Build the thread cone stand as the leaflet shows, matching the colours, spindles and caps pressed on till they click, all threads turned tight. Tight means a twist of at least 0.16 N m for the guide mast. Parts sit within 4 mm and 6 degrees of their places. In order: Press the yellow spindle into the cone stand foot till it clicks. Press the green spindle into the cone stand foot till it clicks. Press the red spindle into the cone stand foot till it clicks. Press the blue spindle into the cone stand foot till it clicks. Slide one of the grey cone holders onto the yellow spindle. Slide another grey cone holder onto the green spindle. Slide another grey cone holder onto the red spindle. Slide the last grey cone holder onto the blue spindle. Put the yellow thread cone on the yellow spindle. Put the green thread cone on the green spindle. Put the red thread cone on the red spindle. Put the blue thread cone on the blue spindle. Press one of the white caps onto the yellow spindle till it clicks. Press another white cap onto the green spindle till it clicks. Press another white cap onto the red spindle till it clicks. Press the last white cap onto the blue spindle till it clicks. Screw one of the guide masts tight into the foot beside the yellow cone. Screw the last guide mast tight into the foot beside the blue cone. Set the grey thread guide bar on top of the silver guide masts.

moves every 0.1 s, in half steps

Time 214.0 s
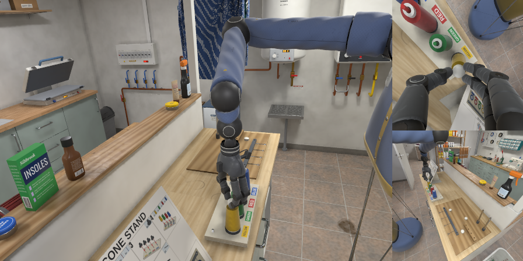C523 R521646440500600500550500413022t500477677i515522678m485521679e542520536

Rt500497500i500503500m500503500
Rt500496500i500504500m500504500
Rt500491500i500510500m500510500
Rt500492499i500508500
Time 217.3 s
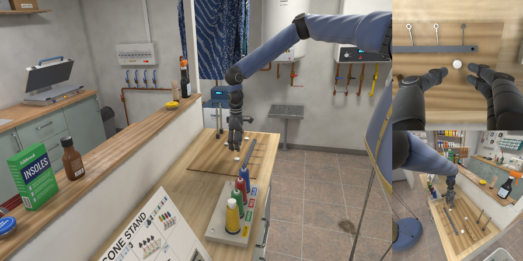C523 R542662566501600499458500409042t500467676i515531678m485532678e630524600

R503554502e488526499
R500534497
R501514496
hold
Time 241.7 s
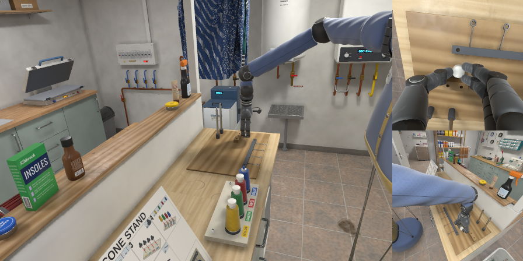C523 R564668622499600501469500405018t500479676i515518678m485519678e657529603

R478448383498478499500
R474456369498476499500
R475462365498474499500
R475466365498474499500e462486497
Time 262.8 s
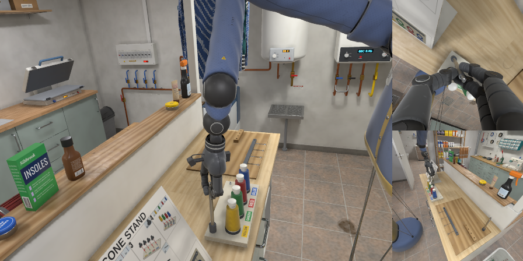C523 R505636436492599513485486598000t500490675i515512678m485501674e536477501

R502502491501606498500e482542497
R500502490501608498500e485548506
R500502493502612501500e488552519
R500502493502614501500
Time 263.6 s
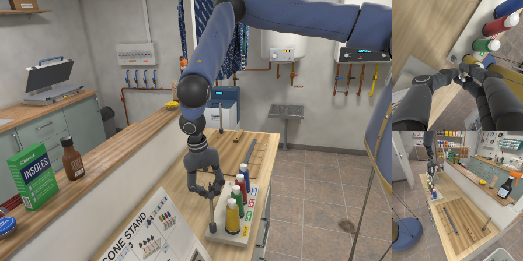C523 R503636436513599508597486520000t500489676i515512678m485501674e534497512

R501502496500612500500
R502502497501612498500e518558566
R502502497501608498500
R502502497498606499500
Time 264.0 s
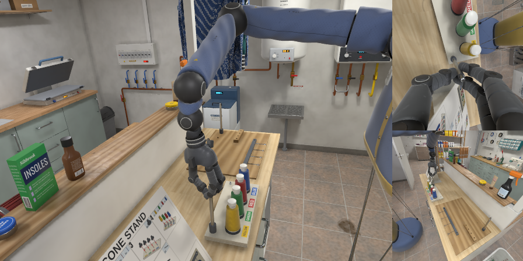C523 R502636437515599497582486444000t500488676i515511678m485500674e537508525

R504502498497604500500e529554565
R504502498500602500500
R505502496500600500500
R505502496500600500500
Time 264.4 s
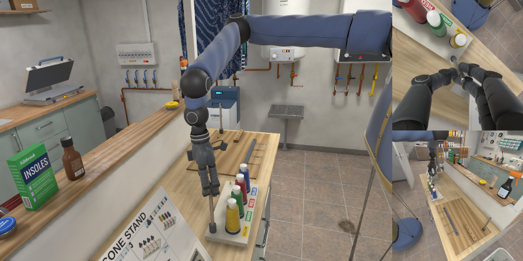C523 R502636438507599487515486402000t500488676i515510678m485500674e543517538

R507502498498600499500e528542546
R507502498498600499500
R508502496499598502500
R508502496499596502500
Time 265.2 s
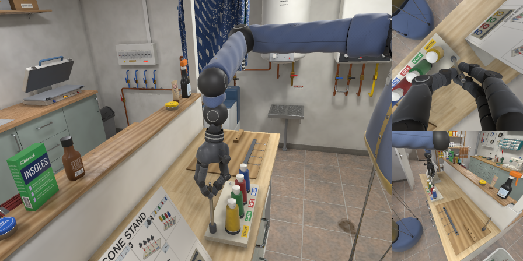C523 R504636438488599490407485466000t500489676i515511678m485500674e548528545

R506502492500582500500e485494481
R506502492502568501500
R505502494502546501500
R504502495500522500500e494478491
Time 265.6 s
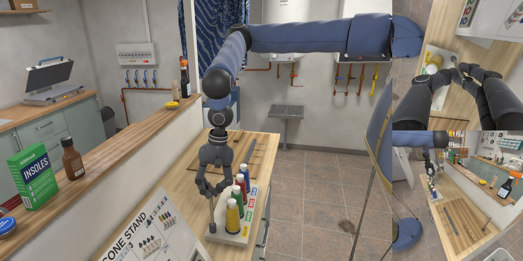C523 R505636438485599496401485508000t500489675i515511678m485500674e545527541

hold
Rt500517492i500484494
hold
Rt500508496i500492497m500498499
Rt500499500i500499500m500499500
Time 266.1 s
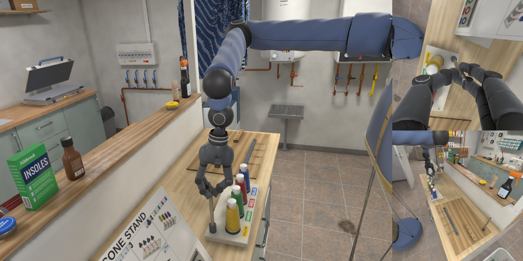C523 R505636438485599496401485508000t500490675i515512678m485500674e545524540

Rt500498500i500501499m500501500
Rt500497500i500502499m500503500
Rt500496500i500503499m500504500
Rt500492500i500508500m500513501
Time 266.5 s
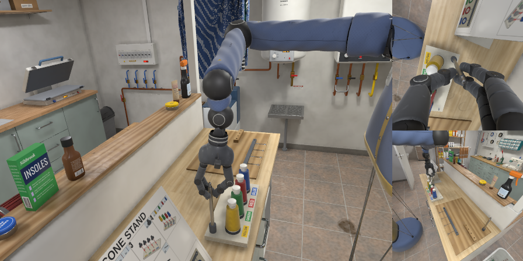C523 R505637438485599496401485508000t500487676i515513678m485502674e544524540

Rt500493501i500509501m500515503
Rt500495501m500514503
Ri500502500
Rt500498500m500505501
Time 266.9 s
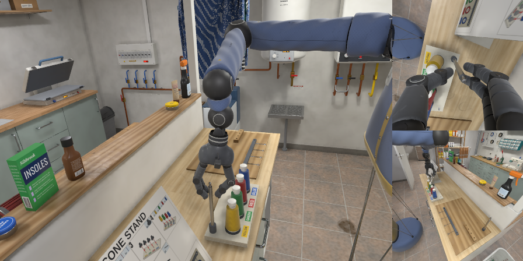C523 R505637438485599496401485508019t500479676i515522678m485518677e544524540

R500498497500490500500m500503501
R498498499500468500500t500499500
R500498500500444500500e512480517
R497498500500426500500
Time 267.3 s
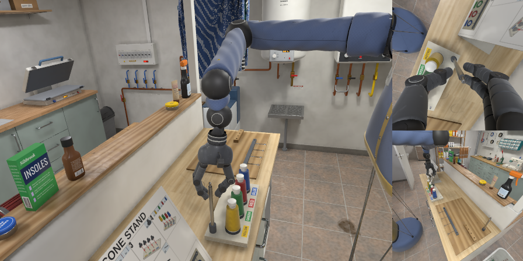C523 R505637438486599493402485487021t500478676i515521678m485521678e546522542

R496496499500416500500e512478514
R497500498498412499500
R494496498498410499500e507484508
R494496498500410500500
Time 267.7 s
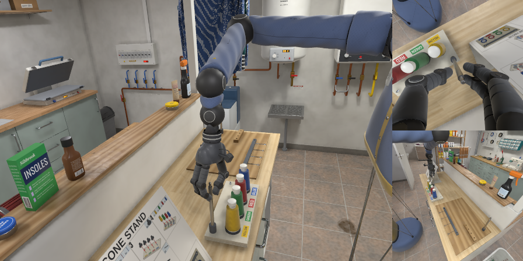C523 R504637438493599486429486431021t500478676i515521678m485521678e547518544

R494498495500408500500e492478487
R496500495500406500500e489478479
R495496494500404500500
R496498492500402500500e479466459
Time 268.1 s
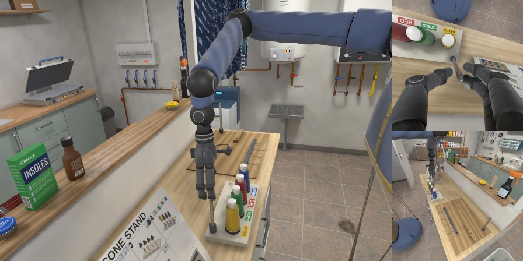C523 R503637438503599485489486402021t500478676i515521678m485521678e545512539

R497498490500400500500e474460448
R498496489500398500500e472456438
R500496490502396501500e473454437
R500496490502394504500e475452433
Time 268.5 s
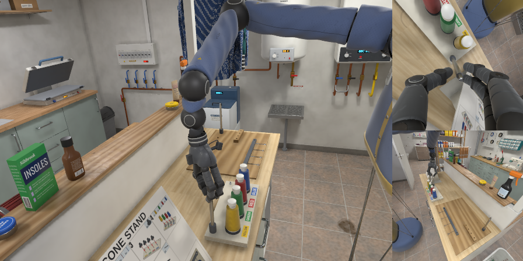C523 R502637436512599491558486420021t500478676i515521678m485521678e539502527

R503498490502392504500e478452433
R506496489502392504500e480452430
R506496492499392504500e487448438
R508496493499390504500e492448444
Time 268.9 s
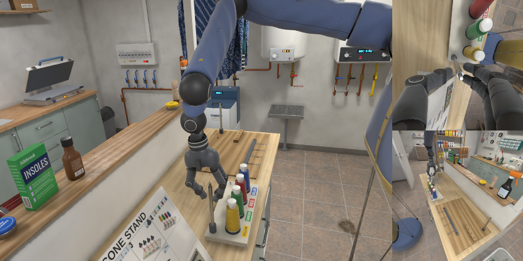C523 R503637435512599502598489485021t500478676i515521678m485521678e536491513

R509496494498388506500e496454452
R511496496496390505500e502454461
R510496500495392504500e506456472
R509498502496396502500e507462480
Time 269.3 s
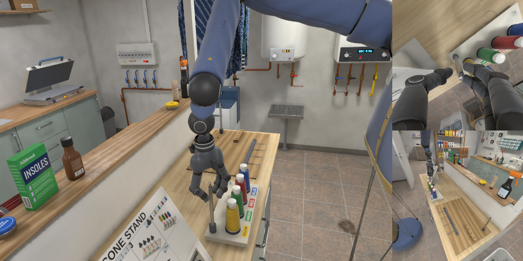C523 R504637435505600506584492553021t500478676i515521678m485521678e536481504

R507496500496398502500e508466486
R507498500494398501500
R506496502493396500500e512468494
R505496504494398498500
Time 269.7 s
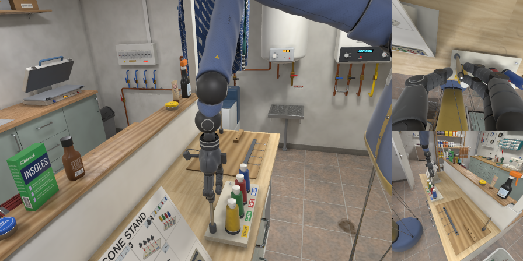C523 R506637436500600504515496599021t500478676i515521678m485521678e538473501

R504496505496400499500
R502498504497402498500e508474486
R499498504497402498500
R498496503497402498500
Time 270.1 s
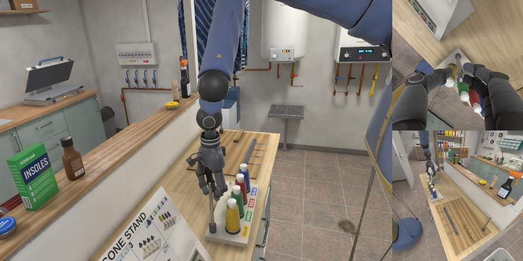C523 R506636437499600501453498588021t500478676i515521678m485521678e540467497

R498496503498400499500e505474471
R499498504500402497500
R499496502501418498500
R497498500500438500500e502482464
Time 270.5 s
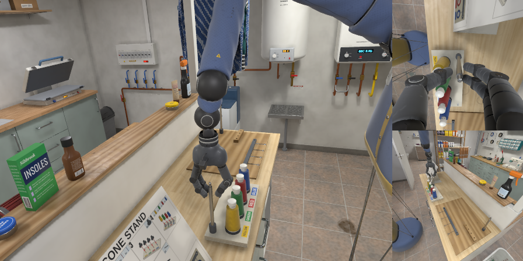C523 R505636438500600500407500536021t500478676i515521678m485521678e541461491

R498498499500466500500
hold
hold
R501498498500500500500
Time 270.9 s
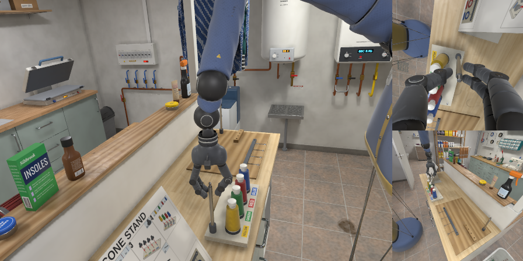C523 R505636438500600500401500516021t500478676i515521678m485521678e542459487

hold
hold
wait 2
R504498495
hold
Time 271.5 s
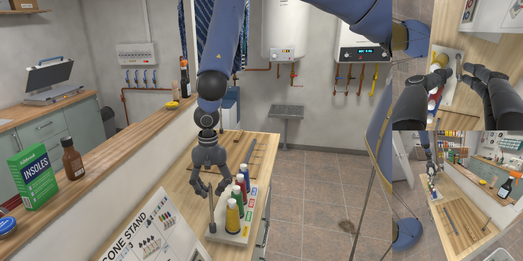C523 R505636438500600500401500515021t500478676i515521678m485521678e542459487

R501498496
hold
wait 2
R504496498t500504500i500495500m500495500
R503496500
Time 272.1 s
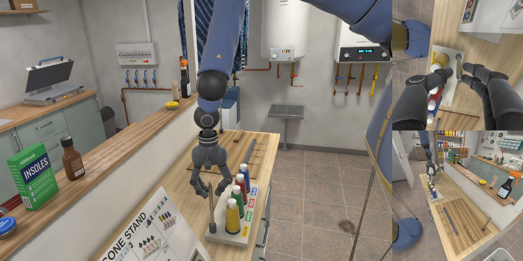C523 R505636438500600500401500516017t500480676i515519678m485519678e542459487

Rt500505500m500495500
R501500498t500504500i500495500m500495500
Rt500504500i500495500m500495500
Rt500504500i500501500m500495500
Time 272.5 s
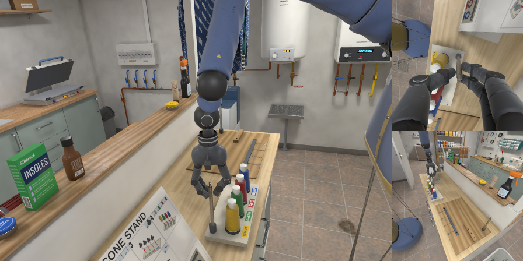C523 R505636438500600500401500516008t500484676i515516678m485513678e542459487

Rt500504500i500501500m500495500
Rt500504500m500495500
Rt500505500m500496500
Rt500502499i500496499m500498499
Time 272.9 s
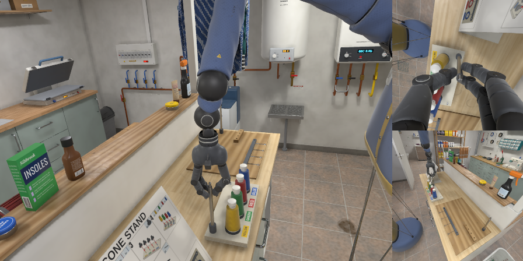C523 R505636438500600500401500515002t500488677i515517678m485508678e542459487

Rt500505497i500493498m500497498
R500498497500504500500t500506496i500492497m500496497
R502498497500522500500e496516522
R504498495500546500500t500504498i500495498m500499500e492538557
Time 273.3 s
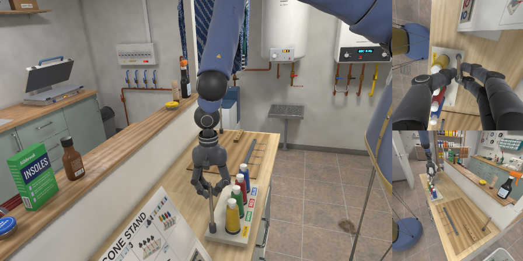C523 R505636438500600500403500526000t500489676i515515678m485504676e541460489

R505498494500572500500e488574602
R506498492500592500500t500506498i500493498m500499500e486602620
R505498494502602501500t500507497i500492497m500498499e491588591
R505498494502604501500t500508497i500491497m500497499e494558548
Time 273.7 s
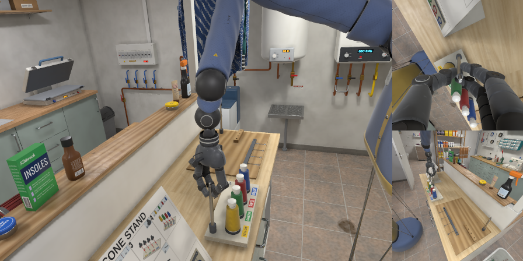C523 R505636437500600499440500580000t500489676i515514678m485504676e539476509

R504498491503602500500t500509497i500491497m500496499
R504498491501602498500t500510496m500496499
R503498492500604500500t500509496i500490496
R505500494502604501500e495538519
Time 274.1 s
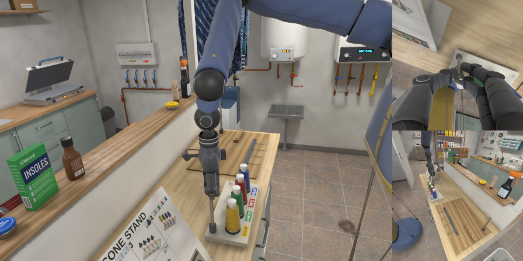C523 R505636436500600499512501599000t500490676i515515678m485503676e539484516

R505500494503602500500e493538512
R504498491501602498500e495538514
R504498491500604500500e497538518
R503498492500604500500e496538515
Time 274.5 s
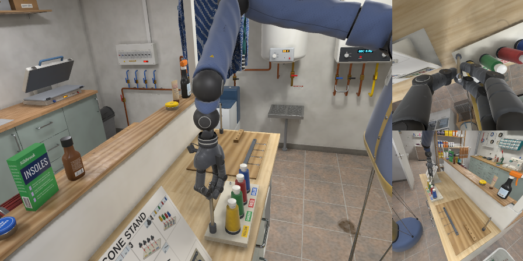C523 R504636435499600500577501564000t500489676i515514678m485502676e538491520

R503500492501602498500
R503500492501602498500
R500500493500604500500
R500500493500600500500e499536514
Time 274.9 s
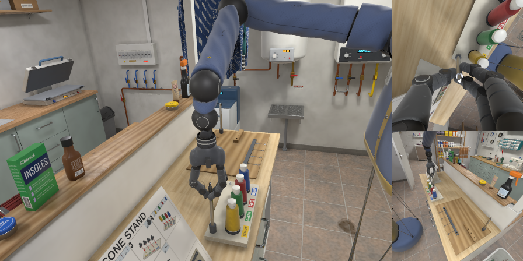C523 R503636436500600500600500494000t500488676i515513678m485502676e538500524

R502498494501594498500
R502500494501592498500e497516500
R502500494500596500500i500493497e499514502
R502498494500600500500
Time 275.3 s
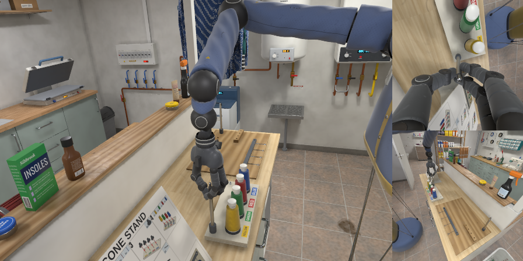C523 R502636436500600500573500431000t500488676i515513678m485502676e538503525

R502498497500604500500
R502500497500604500500e502534514
R504500495500602500500
R505500496500600500500
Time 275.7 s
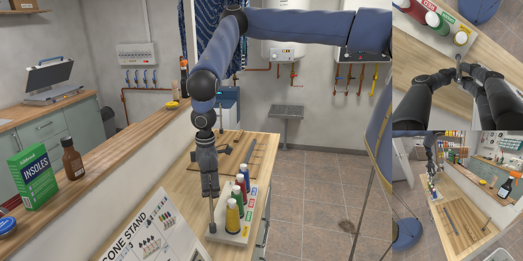C523 R502636438500600500506500400000t500488676i515513678m485502676e539510529

R505500496500598500500e503532512
R506500495500598500500
R506500495500598500500
R506500495500598500500e502530507
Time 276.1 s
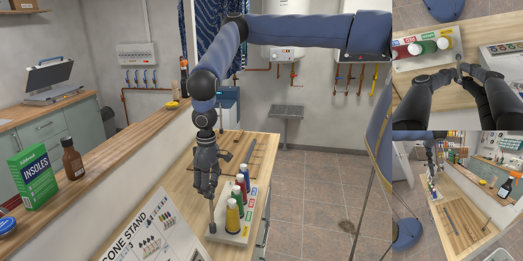C523 R503636438500600500446500416000t500488676i515513678m485502676e540516532

R506498495500598500500e502526504
R508498493500598500500e504530508
R508500493500598500500e504528511
R508500493500588500500e502506504
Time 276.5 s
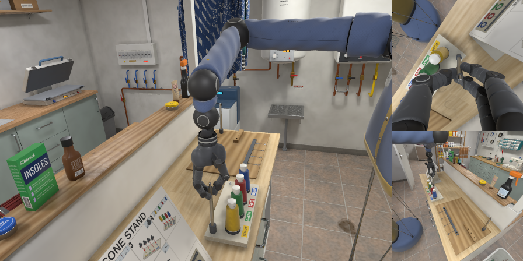C523 R504636439500600500402500480000t500489676i515514678m485502676e541522534

R506498492500572500500e495468486
R505498494502548501500e495460486
R502498494t500510496i500490497e498478493
R501498496500504500500t500508497i500492497m500499499e502496504
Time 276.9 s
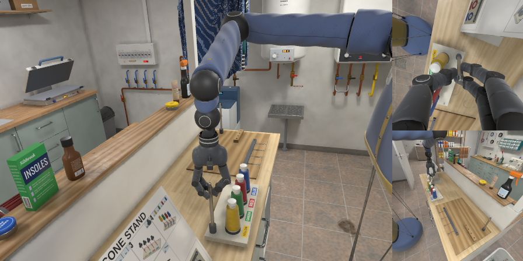C523 R505636438500600500400500509000t500490676i515515678m485502676e540515532

Rt500509496i500491497m500498499
Ri500490497
Rt500505498i500495498m500499499
Rt500500501i500500501m500499500
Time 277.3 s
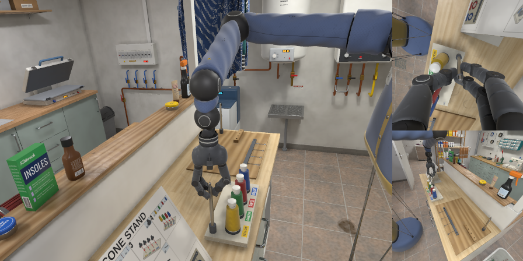C523 R505636438500600500400500509000t500489676i515515678m485503676e540515532

Rt500498500i500502500m500502500
Rt500497500i500503500m500503500
R502500497t500497499i500504499m500505500
Rt500492500i500508500m500513501
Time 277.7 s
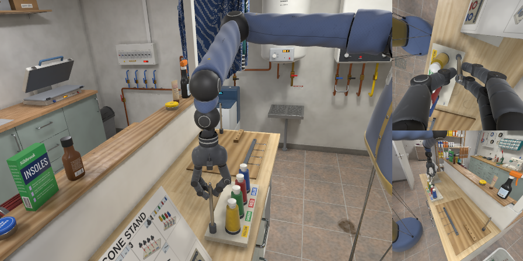C523 R505637438500600500400500509004t500486676i515518678m485506676e540515532

Rt500492500i500506500m500514502
Ri500502500m500512501
Rt500497500i500499500m500507501
Ri500498500
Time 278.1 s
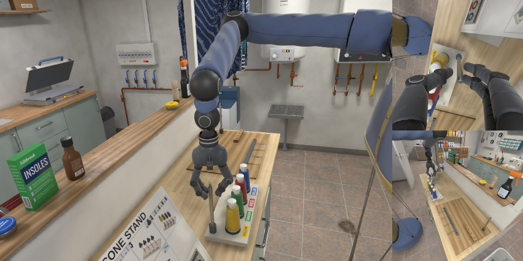C523 R505637438500600500400500509020t500478676i515522678m485520677e540515532

R500498497500488500500
R500498497500468500500
R498498499500442500500
R497498498500420500500e499476494
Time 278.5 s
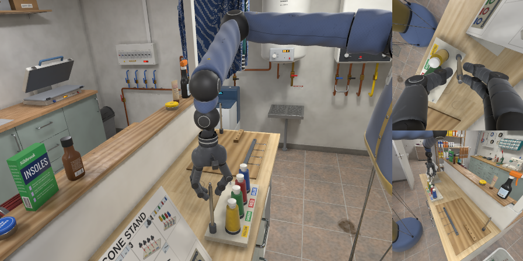C523 R504637438500600500402500478020t500478676i515521678m485520678e540514532

R495496496500406500500
R496496495500402500500
R496498495500402500500e496474485
R496498495500402500500
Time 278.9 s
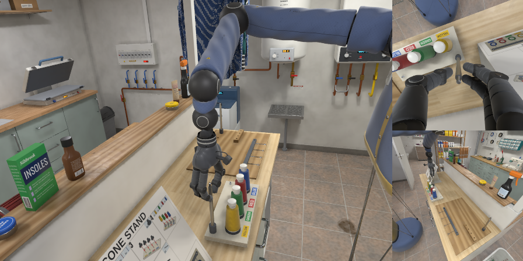C523 R503637438500600500440500420020t500478676i515521678m485520678e539508529

R496498492500402500500e496470485
R498496493500400500500e498470486
R498496493500398500500
R499498492500398500500e496474479
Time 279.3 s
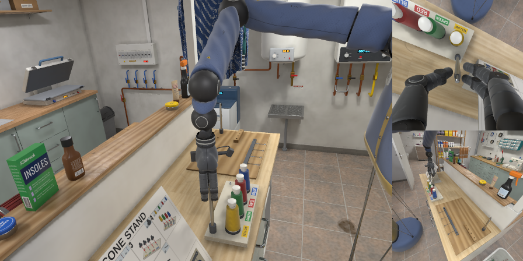C523 R503637437500600500501500400020t500478676i515521678m485520678e538501525

R502498491500398500500
R502498491500398500500e497466478
R503498492500396500500e498466476
R504496491500396500500e498466476
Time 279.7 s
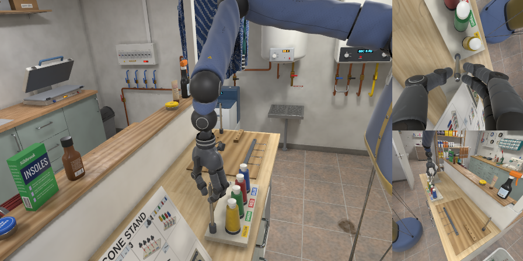C523 R503637435500600500576500435021t500478676i515521678m485520678e538494520

R506496492498398499500e500470480
R506496495500398500500e500470477
R506498495500396500500e501466478
R508498496500396500500e501468476
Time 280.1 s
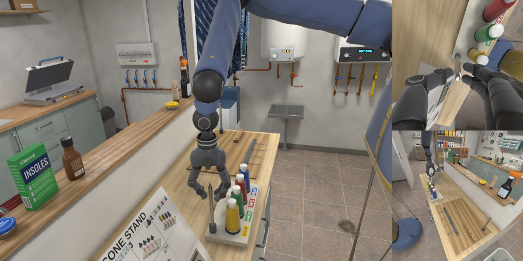C523 R504637435500600500600500495021t500478676i515521678m485520678e538486514

R507498498500398500500e501470476
R507498498498398499500
R506496499498398499500e504468475
R507496500500398500500
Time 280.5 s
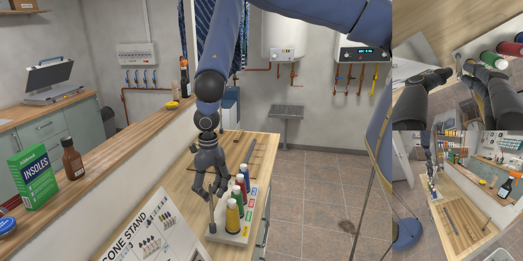C523 R505637435500600500577500564021t500478676i515521678m485520678e538479509

R507496500500396500500
R506498502500396500500e503468472
R503498502500398500500
R503498502500398500500e503470470
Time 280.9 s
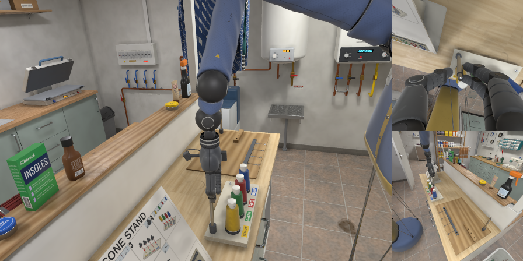C523 R506637436500600500502500600020t500478676i515521678m485520678e539471502

R502498504498398499500
R501496506498396499500e505470466
R501498506500396500500
R499496504500398500500
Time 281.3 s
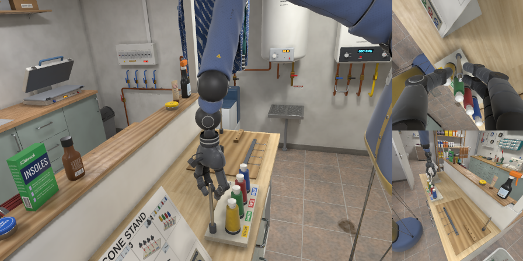C523 R506637437500600500433500574021t500478676i515521678m485521678e540464494

R499498502500398500500e503476460
R496496502500406500500e502486474
R497498500500424500500
R497498500500450500500
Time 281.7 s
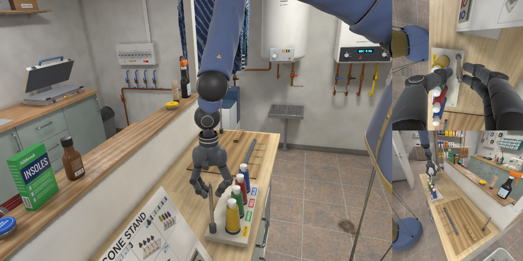C523 R505637438500600500402500521021t500478676i515521678m485521678e541460488

R500498500500476500500
hold
hold
R504496495t500503500i500497500m500498500
R502494497500502500500t500504500i500495500m500496500
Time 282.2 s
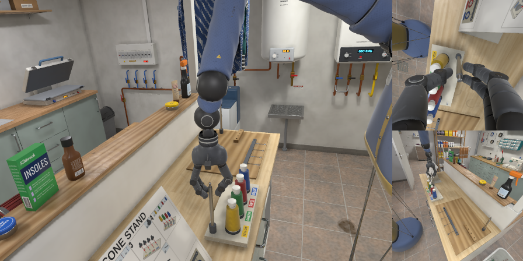C523 R505637438500600500401500515020t500478676i515521678m485520678e541459487

R501496496t500504500
R501500496t500504500i500495500m500496500
Rt500504500i500495500m500496500
Rt500504500i500495500m500496500
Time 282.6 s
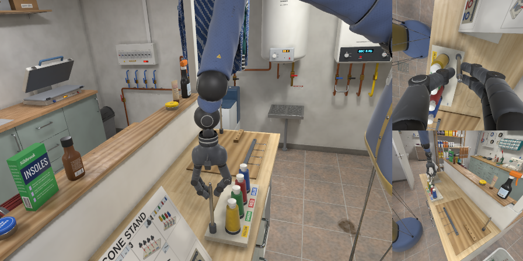C523 R505636438500600500401500516009t500484676i515515678m485516678e541459487

Rt500504501i500501500m500496501
Rt500504500m500496500
Rt500499500m500495500
R501498498m500495500
